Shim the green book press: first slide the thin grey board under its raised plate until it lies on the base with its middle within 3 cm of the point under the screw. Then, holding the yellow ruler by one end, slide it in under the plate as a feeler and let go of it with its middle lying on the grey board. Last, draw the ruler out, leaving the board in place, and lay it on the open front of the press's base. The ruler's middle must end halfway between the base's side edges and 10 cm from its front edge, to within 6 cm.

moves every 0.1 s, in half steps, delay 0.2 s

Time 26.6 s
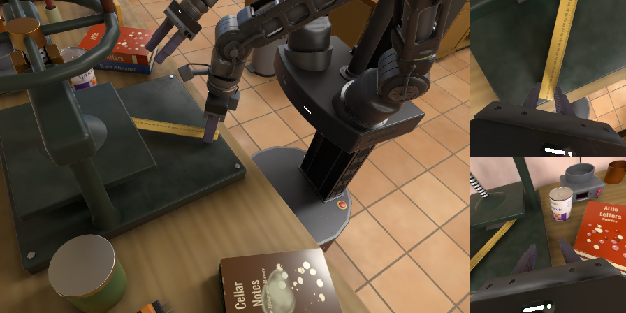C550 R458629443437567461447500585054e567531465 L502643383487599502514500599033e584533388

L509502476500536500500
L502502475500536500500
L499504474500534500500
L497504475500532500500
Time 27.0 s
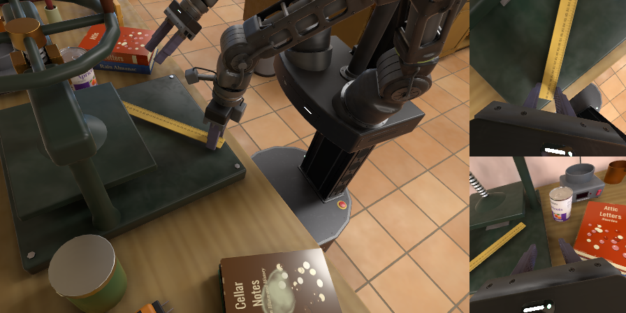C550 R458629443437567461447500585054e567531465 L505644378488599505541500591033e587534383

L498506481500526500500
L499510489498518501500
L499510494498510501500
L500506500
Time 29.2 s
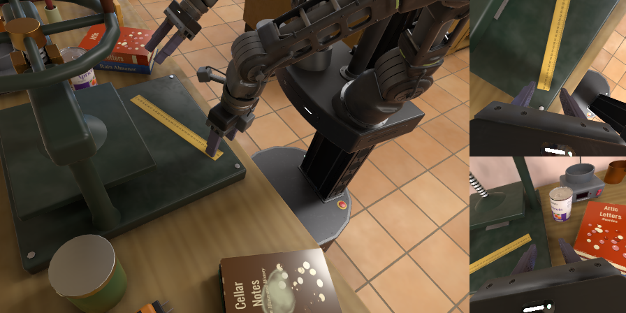C550 R458629443437567461447500585054e567531465 L510637372484598512562501578060e593533378

L526454499506500508500
L514474502503500503500
hold
hold
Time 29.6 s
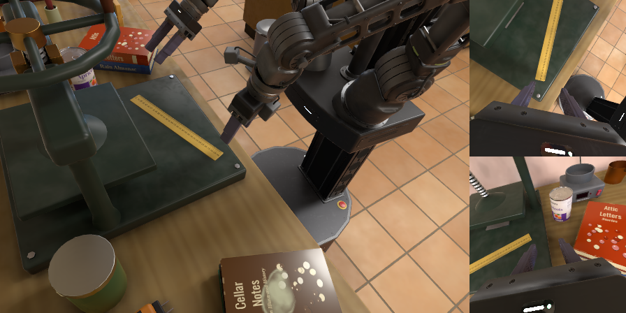C550 R458629443437567461447500585054e567531465 L517625372476595518562501579060e609530378

hold
L503498501
hold
hold
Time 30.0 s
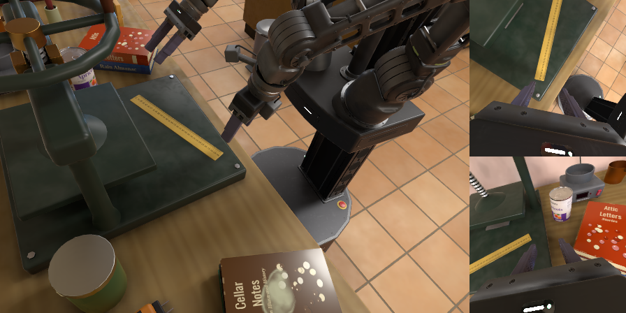C550 R458629443437567461447500585054e567531465 L517625372477595519562500578060e610529378

hold
hold
hold
hold
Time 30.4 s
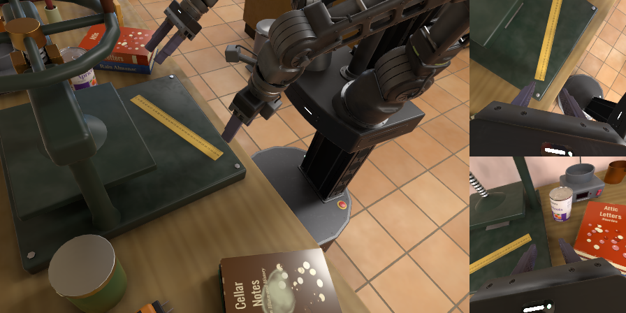C550 R458629443437567461447500585054e567531465 L517625372477595519562500578060e610529378

hold
hold
hold
hold
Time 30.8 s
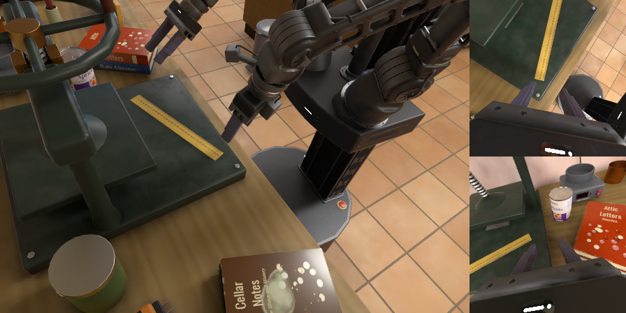C550 R458629443437567461447500585054e567531465 L517625372477595518562500578060e610529378

done
